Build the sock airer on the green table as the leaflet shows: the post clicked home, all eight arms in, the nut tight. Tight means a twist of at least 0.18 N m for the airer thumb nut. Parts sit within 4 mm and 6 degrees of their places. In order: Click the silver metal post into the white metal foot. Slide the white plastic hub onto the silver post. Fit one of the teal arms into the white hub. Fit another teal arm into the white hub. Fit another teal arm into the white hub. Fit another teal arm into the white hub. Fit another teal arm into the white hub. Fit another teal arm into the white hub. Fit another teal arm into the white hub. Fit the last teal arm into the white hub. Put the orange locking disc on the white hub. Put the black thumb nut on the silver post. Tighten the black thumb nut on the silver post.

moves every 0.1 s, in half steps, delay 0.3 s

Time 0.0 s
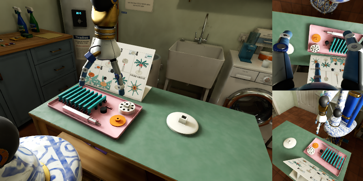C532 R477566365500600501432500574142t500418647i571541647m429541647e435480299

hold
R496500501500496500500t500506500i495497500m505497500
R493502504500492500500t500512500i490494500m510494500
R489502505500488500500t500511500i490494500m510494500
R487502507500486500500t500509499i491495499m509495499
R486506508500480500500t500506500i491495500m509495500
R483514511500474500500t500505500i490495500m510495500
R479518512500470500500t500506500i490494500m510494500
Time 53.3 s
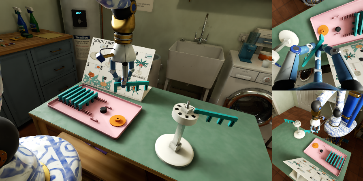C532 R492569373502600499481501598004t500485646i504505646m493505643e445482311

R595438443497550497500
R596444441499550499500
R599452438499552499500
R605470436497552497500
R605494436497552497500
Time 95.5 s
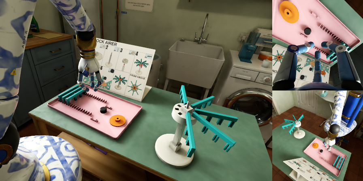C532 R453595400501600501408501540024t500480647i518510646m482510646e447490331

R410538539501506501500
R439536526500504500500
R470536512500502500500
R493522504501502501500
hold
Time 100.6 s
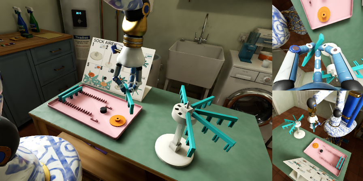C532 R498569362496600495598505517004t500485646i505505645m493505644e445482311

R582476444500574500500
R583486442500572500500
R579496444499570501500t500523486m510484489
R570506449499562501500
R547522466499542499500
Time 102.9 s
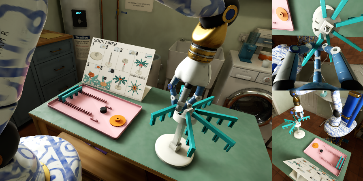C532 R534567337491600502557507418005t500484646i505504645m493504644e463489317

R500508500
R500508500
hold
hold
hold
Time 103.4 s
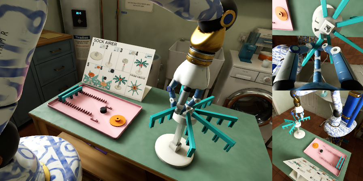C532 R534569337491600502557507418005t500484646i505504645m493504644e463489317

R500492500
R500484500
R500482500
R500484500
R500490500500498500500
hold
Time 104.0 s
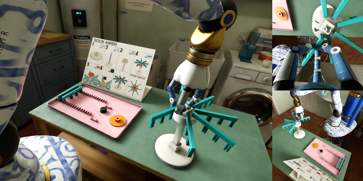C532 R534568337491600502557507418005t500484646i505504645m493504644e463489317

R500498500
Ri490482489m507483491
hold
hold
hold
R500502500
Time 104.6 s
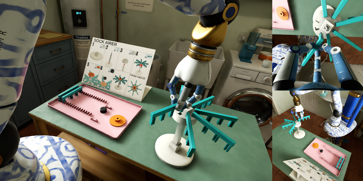C532 R534566337491600502558507419005t500484646i505504645m493504644e463489316

R501506499
R500508500
R500508500
R499506499t501525484
R499506499
R499506499
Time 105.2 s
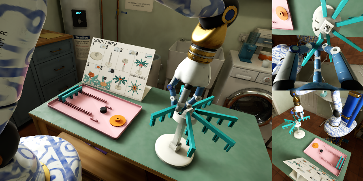C532 R534567337491600502558507419005t500484646i505504645m493504644e463489317

R500508500500500497500
R500510500
R499508499
R500506500
hold
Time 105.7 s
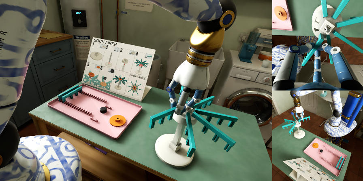C532 R534569337492600502558506419005t500484646i505504645m493504644e463489317

hold
hold
R501508499500496500500
R503516497499490499500
R503518497499490499500
R502516496500492500500e503504509
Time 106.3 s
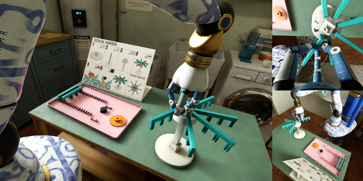C532 R534571337492600502558506419005t500484646i505504645m493504644e463489317

R500512497
R500510500500498500500
hold
hold
hold
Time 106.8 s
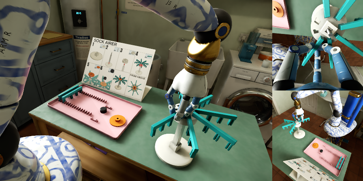C532 R535575336492600501564505423005t500484646i505504645m493504644e463490318

R500498500t500514493i494493495m505494496
Rt500501500i499500500m501500500
Rt500499500i501500500m499500500
R501498499t500498500i502500500m498500500
Rt500499499
R500496500t500498499i503501500m497501500
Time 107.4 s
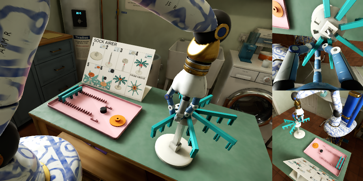C532 R535575336493600501564505423006t500483646i506505645m493505645e463490318

R500478500t500497499i504502500m497502500
R496460504500496500500m497501500
R473458518500478500500t500499500i503501500m497501500
R445466538500456500500t500501501i506503501m496502501
R424482554500438500500t500502501i506503501m496503501
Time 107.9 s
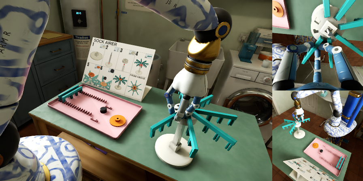C532 R535573336493600501564505423013t500479646i508506645m490506645e463489318

R414498560500428500500i505502501m496503501
R410514562501424499500i503501501m497502501
R408522563501424499500
R410530562501424501500
R412532562501424501500
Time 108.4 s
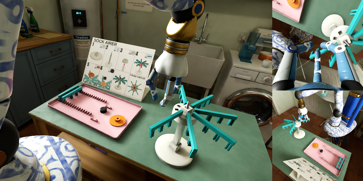C532 R520567346494600498589504455022t500480647i515509646m485509646e453485314

R414534560501426501500
R411534560501426501500
R411534560503426500500
R411534560503424500500
R411534560501424501500
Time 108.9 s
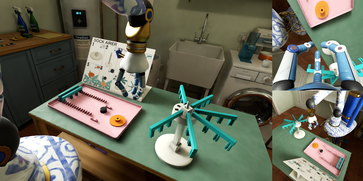C532 R499573360497600496599503516023t500480647i517510647m483510646e445482312

R412536562503424503500
R414536560503426503500
R412534559503426503500
R411534560503424503500
R412536562503424503500
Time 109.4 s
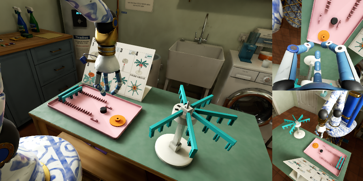C532 R473583378501600496560503580023t500480647i517510647m483510646e441483316

R414536560501424501500
R414534560501426501500
R412534559503426503500
R412536559503424503500
R412536559503424503500
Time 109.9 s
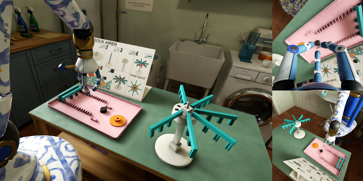C532 R450593393502600498496502600023t500480647i517510647m483510646e440487327

R412536562503426503500
R417534558501428504500
R425532552500434503500
R450534534501456501500
R473536518501478501500
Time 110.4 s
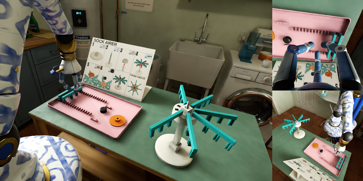C532 R427602409501600499433501575023t500480647i517510647m483510646e438495343

R491522505501492501500
R499508501
hold
hold
hold
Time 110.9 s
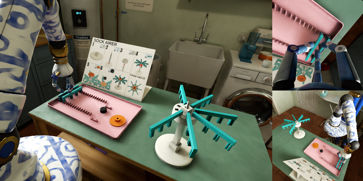C532 R416610417500600499412500547023t500480647i517510647m483510646e436504353

hold
R501514499501502499500e491502503
R501528499e489508508
R500532500
R501528499t500503500i498499500m502499500
R500516500t500505500i496497500m503498500
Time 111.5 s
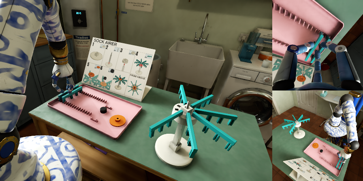C532 R416612417500600500412500547023t500480647i517510647m483510646e436504353

R497506500t500505500m504498500
Rt500505500i495497500m504498500
Rt500499500i499500500m504498500
R500500500t500499499m504497500
Rm504497500
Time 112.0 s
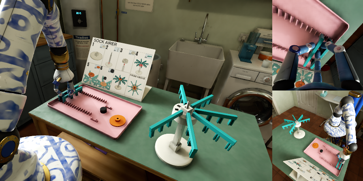C532 R416617417500600500412500548017t500484647i514508647m485509646e435506355

Rm505497500
Rm505497500
Rm506496499
Rt500500501m506496499
Rt500508497i490494495m511493493
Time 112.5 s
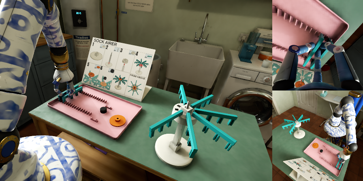C532 R415617417500600500412500548014t500483646i513508647m489507647e435506355

Rt500516492i480488487m519488485
Rt500522488i475485482m524484478
Rm522485480
R500496500m522485481
R500478500
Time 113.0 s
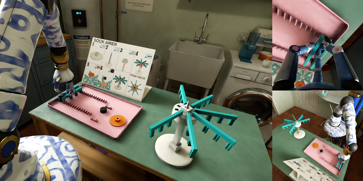C532 R415617417500600500412500548006t500484646i508505645m496505646e435506355

R501456499500502500500
R514438492500516500500
R530434482500534500500
R552444470501554499500
R563458462500568497500
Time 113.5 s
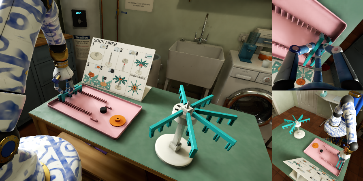C532 R416613417500600500412500548004t500484646i507504644m496504645e435504353

R569464456499574499500
R572466456499576499500
R570466458499576499500
R570466458497576497500
R569466456497576497500
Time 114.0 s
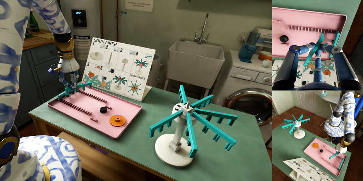C532 R429600409501600501446500584004t500484646i507504644m496504645e437494341

R570466458499578499500
R570468458499576499500
R572468456497576497500
R570466458497576497500
R569466456497578497500
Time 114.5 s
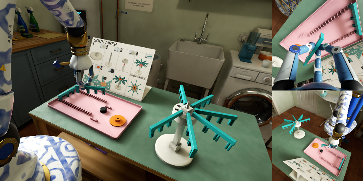C532 R445592399502600499505501600004t500484646i507504644m496504645e438488329

R569466456499576499500
R572466456499576499500
R570466458497576500500
R570466458497578500500
R570468458497576500500
